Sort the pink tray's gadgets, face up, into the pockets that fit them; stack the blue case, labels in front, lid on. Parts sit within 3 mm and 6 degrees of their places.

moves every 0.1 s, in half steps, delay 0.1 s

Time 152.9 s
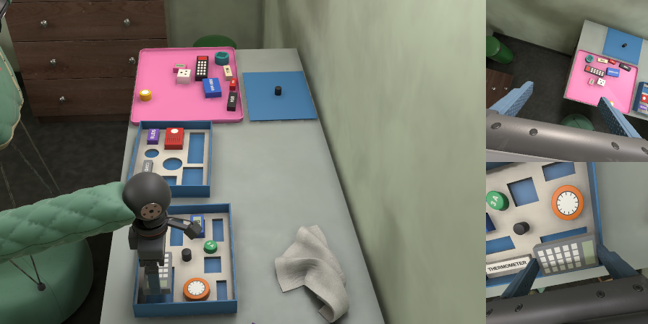C540 R455726425500600500507500400097e333683394 L414626701543590506514500401110e312639774

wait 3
R498494502
R498494506
hold
hold
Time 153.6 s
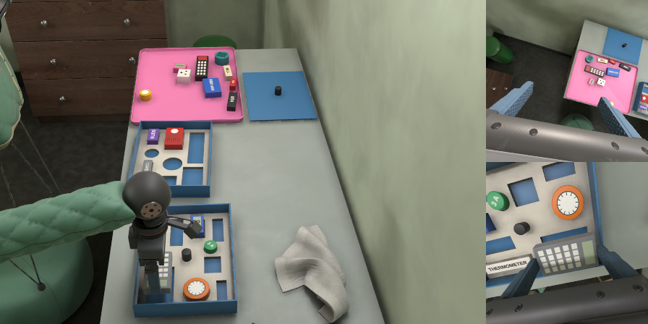C540 R455725426500600500507500400097e333683394 L414626701543590506514500401110e312639774

hold
R498506500
R498518502
R498526502
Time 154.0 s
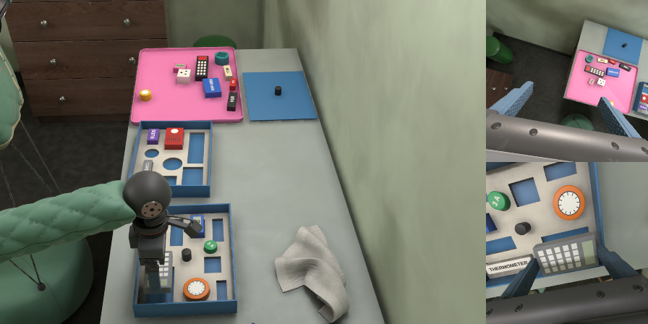C540 R455726426500600500507500400097e333683394 L414626701543590506514500401110e312639774

R498528502
R498524502
R496518502
R498512502
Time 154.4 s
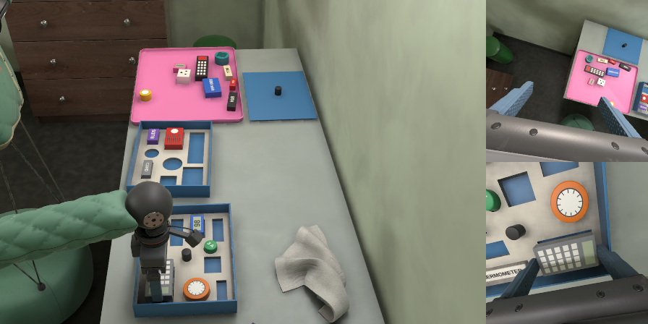C540 R455733426500600500507500400097e332683394 L414626701543590506514500401110e312639774

R498508502
R498508500
R498510500
hold
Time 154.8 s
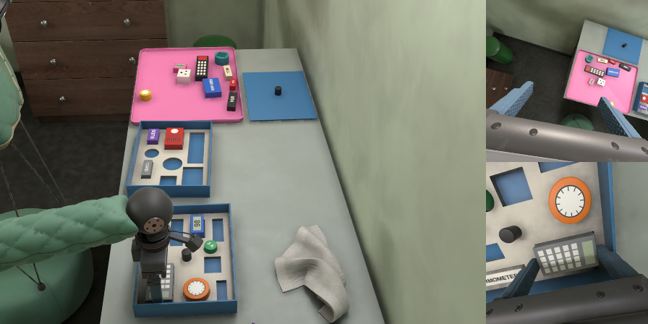C540 R455736426500600500507500400097e332683394 L414626701543590506514500401110e312639774

R498498502
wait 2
R498498502500500500510
R498498502500500500506
hold
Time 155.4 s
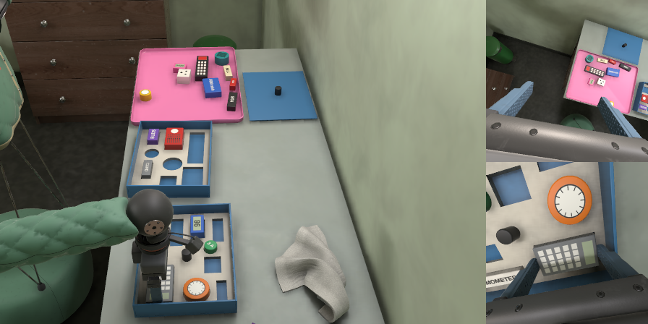C540 R455737426500600500507500400103e332683394 L414626701543590506514500401110e312639774

hold
hold
hold
R498484502
R498472502
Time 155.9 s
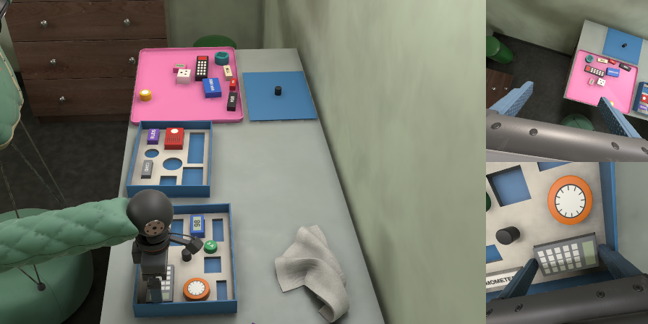C540 R455737426500600500507500400103e332683394 L414626701543590506514500401110e312639774

R498460500
R496454504
R493458528
R488466555500502500460
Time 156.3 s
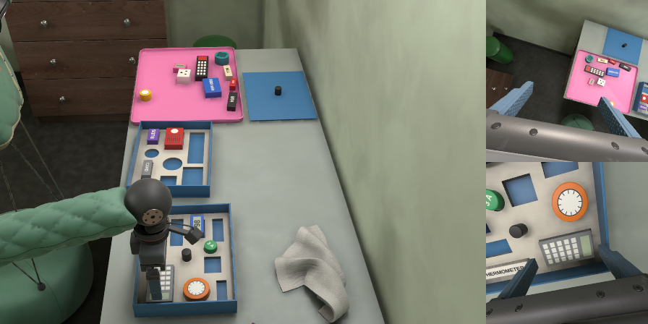C540 R455729427500600500507500400103e332683394 L414626701543590506514500401110e312639774

R483476581500502500460
R480486599500500500460
R477494611
R475496619500500500470
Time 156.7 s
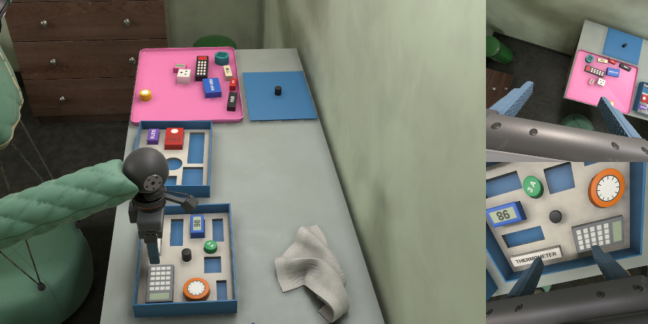C540 R451726446500600500506500400071e335681395 L414626701543590506514500401110e312639774

R475494621
R475496625e553470516
R475496627502502500500e561466519
R475496625e567462523
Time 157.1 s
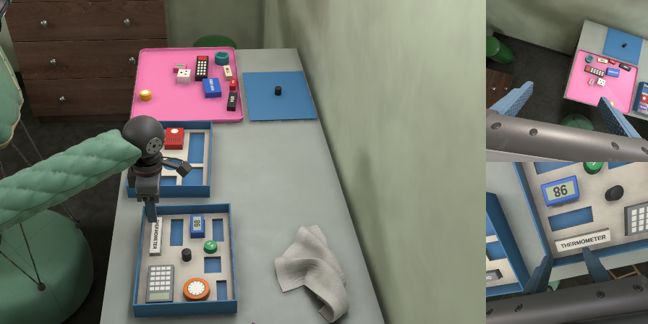C540 R446725472501600499506499400052e343677397 L414626701543590506514500401110e312639774

R475498623
R475496623
R475498623
R475496621e590454548
